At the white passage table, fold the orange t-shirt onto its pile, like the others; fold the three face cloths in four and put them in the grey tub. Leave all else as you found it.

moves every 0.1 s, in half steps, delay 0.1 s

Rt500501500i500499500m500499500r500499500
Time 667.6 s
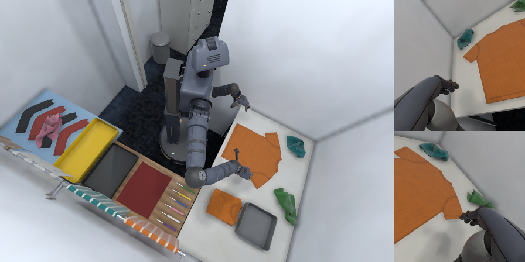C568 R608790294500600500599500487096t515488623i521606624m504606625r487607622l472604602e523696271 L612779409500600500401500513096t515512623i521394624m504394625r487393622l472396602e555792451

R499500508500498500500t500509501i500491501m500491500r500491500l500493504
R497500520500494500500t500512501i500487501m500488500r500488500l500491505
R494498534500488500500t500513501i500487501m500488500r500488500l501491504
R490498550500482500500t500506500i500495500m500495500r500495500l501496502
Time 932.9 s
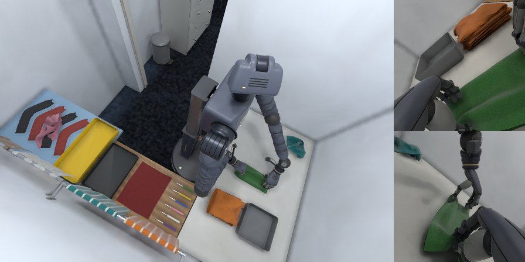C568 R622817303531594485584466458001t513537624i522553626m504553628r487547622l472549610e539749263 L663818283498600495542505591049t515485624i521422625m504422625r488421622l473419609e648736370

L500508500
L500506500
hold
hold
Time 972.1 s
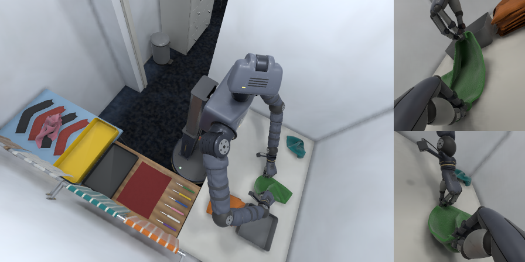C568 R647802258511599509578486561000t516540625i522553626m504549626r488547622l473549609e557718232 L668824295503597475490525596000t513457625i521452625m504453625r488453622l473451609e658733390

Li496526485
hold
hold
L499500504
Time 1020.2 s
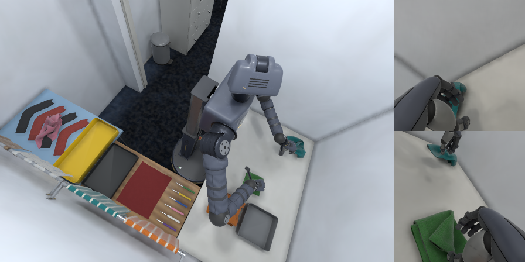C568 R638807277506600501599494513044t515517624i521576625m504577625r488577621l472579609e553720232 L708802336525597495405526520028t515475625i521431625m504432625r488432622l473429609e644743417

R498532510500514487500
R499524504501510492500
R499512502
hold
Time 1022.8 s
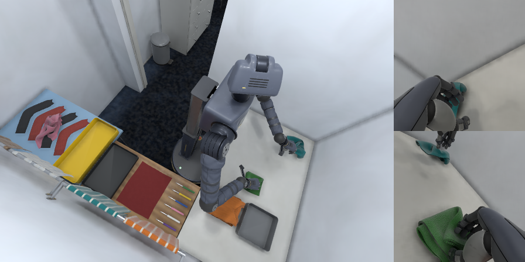C568 R639820280520598501598480503027t515524625i521566626m504567626r488568621l472569610e544738246 L708802336525597495405526520028t515475625i521431625m504432625r488432622l473429609e644743417

R504502500500500494500t500506500i500493500m500494500r500496500l500494500e495506509
R504502500500500494500t500506499i500492499m500494499r500496500l500494500e495506509
R504502500500500496500t500507499i500491499m500493499r500496500l500494500
R504502500t500507499i500492499m500494499r500496500l500494500
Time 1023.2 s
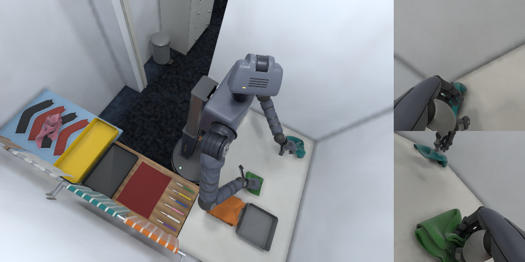C568 R640820280524597501597475503016t515528625i521559626m504560626r488563621l472561610e543739248 L708802336525597494405526520028t515475625i521431625m504432625r488432622l473429609e644743417

R506500500501500498500t499504500i500492499m500494500r500496500l500494500
R506500500t499501499i499491498m500494499r500496500l500494500
R506502500m500493499r500496500l501494500
R504502500m500493499r500496500l501495499
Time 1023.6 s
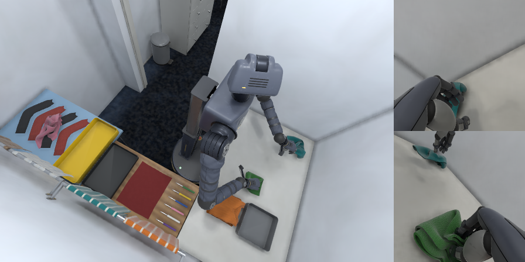C568 R641820280526597501597474503011t515528625i522553626m504555626r488558621l472554610e543740249 L708802336525597495405526520028t515475625i521431625m504432625r488432622l473429609e644743417

Rm500493499r500496500
Rt501515497i499493498m501497498r500492500
Rt503533489i498484493m501493495
Rt505547478i497476487m502488492
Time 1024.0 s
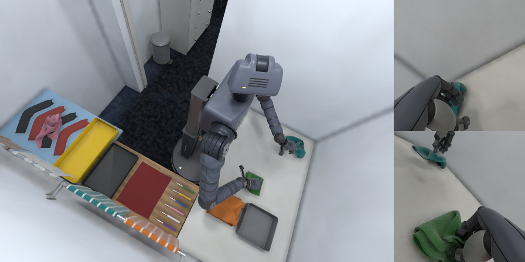C568 R642820280526597501597474503009t515526625i521550625m503551626r487552622l473549609e543740249 L708802336525597494405526520028t515475625i521431625m504432625r488432622l473429609e644743417

Rt506547474i496473485m502486492
Rt506547474m503486492
Ri495472484m504486492
Rm504485492
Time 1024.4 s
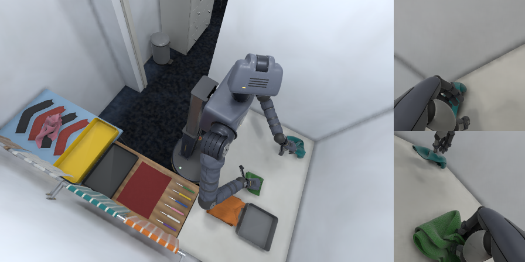C568 R642820280526597501597474503004t516532624i522550626m501550625r487548622l473549609e543740249 L708802336525597494405526520028t515475625i521431625m504432625r488432622l473429609e644743417

Rt506546474
hold
Rm502484492
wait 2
Rt506547474
R500500500499502502500
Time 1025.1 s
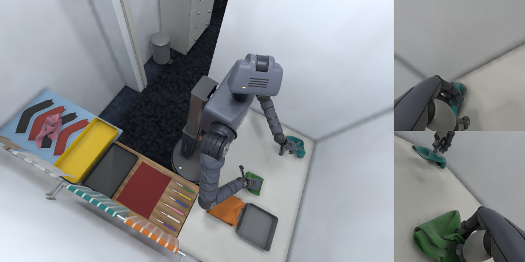C568 R642820280526597501597474503003t516532624i522551626m504550626r487548622l473549609e543740249 L708802336525597495405526520028t515475625i521431625m504432625r488432622l473429609e644743417

R501496498499504502500
R501492496500506504500m501484491
R502488494502510507500t506547473
R503482492501512509500
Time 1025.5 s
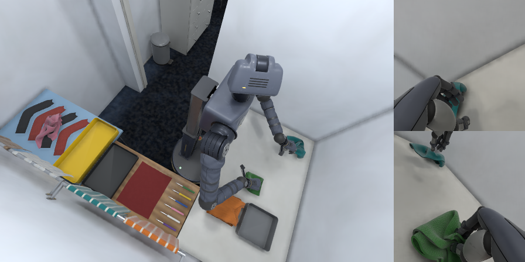C568 R642818280524597500597476500003t516533624i522551626m504551627r487548622l473549609e544739248 L708802336525597495405526520028t515475625i521431625m504432625r488432622l473429609e644743417

R503478492501514509500
R503478492499514508500
R503478492499514508500
R502482494502512507500i495471484
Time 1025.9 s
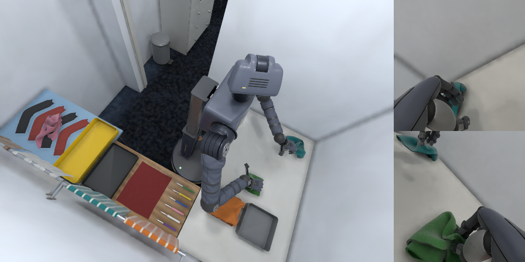C568 R643814278517598498598483490003t516533624i522551626m505551627r487548622l473549609e546737246 L708802336525597495405526520028t515475625i521431625m504432625r488432622l473429609e644743417

R501488496500508504500
R501492496499504504500t506547473
Rm501483491
hold
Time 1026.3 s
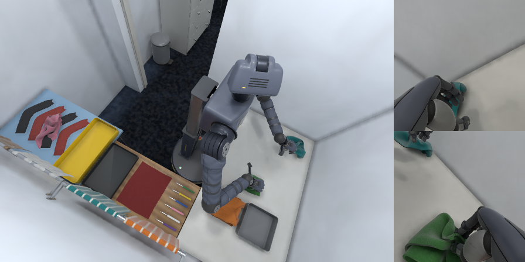C568 R643811277514599498598486484003t516533624i522551626m505550627r487548622l473549609e547736245 L708802336525597495405526520028t515475625i521431625m504432625r488432622l473429609e644743417

hold
hold
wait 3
R501500498502504501500
R501498496501508503500
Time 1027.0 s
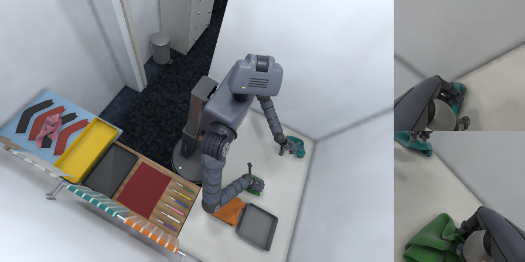C568 R643812277514599498598486484003t515533624i522551626m503550627r487548622l473549609e547736245 L708802336525597495405526520028t515475625i521431625m504432625r488432622l473429609e644743417

R502494494502510505500
R502492494502514505500e510496497
R503492491502518505500
R504492489504520508500
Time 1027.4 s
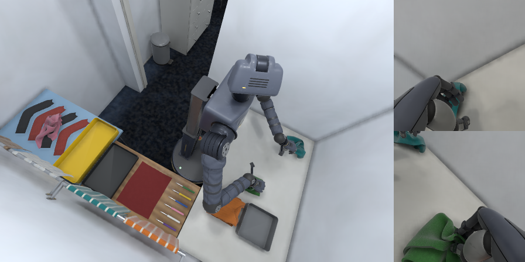C568 R643811276510599498596490475003t515532624i522551626m503550627r487548622l473549609e548736245 L708802336525597495405526520028t515475625i521431625m504432625r488432622l473429609e644743417

R504490489504520508500
R503490491504520508500
R502492490504520508500
R504492489502520507500
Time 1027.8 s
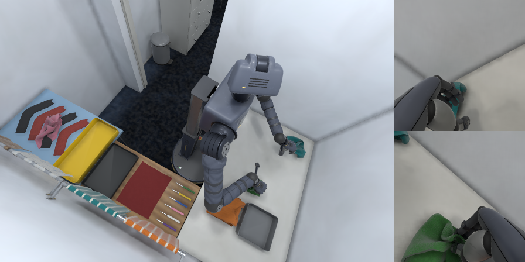C568 R643809273504600500592496460003t514532624i522550626m503550627r487548622l473549609e551736246 L708802336525597495405526520028t515475625i521431625m504432625r488432622l473429609e644743417

R504492489501522509500
R504492489503520510500
R502492490504518508500
R501494492502516505500
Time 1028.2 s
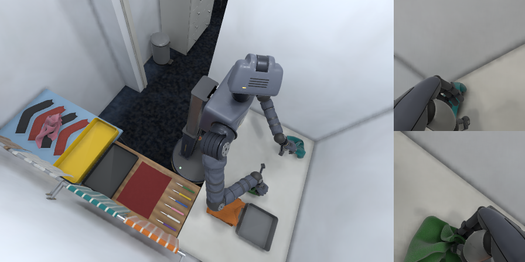C568 R644807271498600502585502447003t514532624i522550626m503550627r487548622l473549609e554737247 L708802336525597495405526520028t515475625i521431625m504432625r488432622l473429609e644743417

R502494494501512503500
R501496496501508503500
Rt508548473
hold
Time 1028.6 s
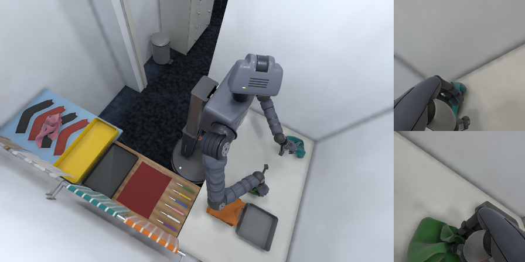C568 R644806270496600503580505440003t514532624i522550626m503550627r487548622l473549609e555738248 L708802336525597495405526520028t515475625i521431625m504432625r488432622l473429609e644743417

hold
R499500497502506501500
R499500497502510501500
R498502499501514503500
R498502499503520503500
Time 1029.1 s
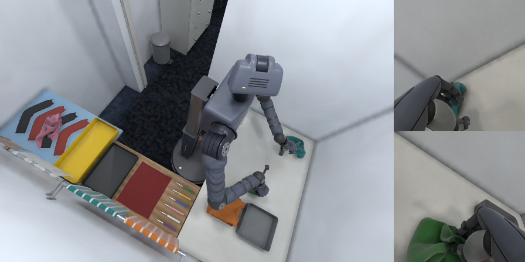C568 R644806269496600504578506437003t514532625i522550626m503550627r487548622l473549609e555738249 L708802336525597495405526520028t515475625i521431625m504432625r488432622l473429609e644743417

R499502497506524502500e511506510
R497504497505528504500
R498502495505528504500
R499502497506528502500
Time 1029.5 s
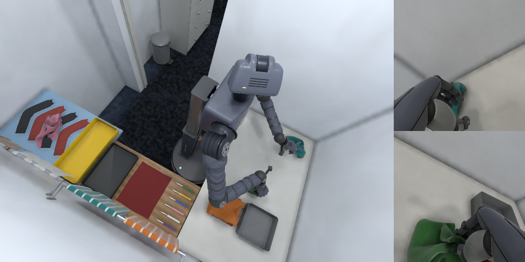C568 R644807269495600508565510425003t513532625i522550625m503550627r487548622l473549609e557740251 L708802336525597495405526520028t515475625i521431625m504432625r488432622l473429609e644743417

R499502497503528503500
R497504497503528503500
R497504497505528504500
R497504497505530504500
